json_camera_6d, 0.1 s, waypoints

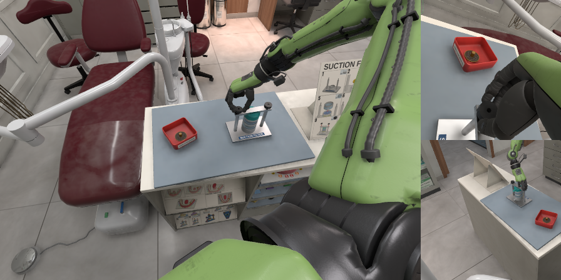R 103 -116 674, 0 68 73, -97 -16 16, 21, tips 15 27 124, 24 63 125, 6 64 124, -10 43 56. Base. Camera 630, 0 -59 -81
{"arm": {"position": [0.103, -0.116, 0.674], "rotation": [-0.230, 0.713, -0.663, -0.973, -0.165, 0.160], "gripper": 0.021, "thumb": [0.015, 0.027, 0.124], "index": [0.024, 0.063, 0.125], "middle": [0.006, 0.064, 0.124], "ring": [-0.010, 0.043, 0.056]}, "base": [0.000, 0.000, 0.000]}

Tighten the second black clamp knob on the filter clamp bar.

{"arm": {"position": [0.103, -0.116, 0.674], "rotation": [-0.217, 0.718, -0.662, -0.976, -0.154, 0.153], "gripper": 0.007, "thumb": [0.015, 0.028, 0.124], "index": [0.024, 0.063, 0.125], "middle": [0.006, 0.064, 0.124], "ring": [-0.010, 0.042, 0.056]}, "base": [0.000, 0.000, 0.000]}
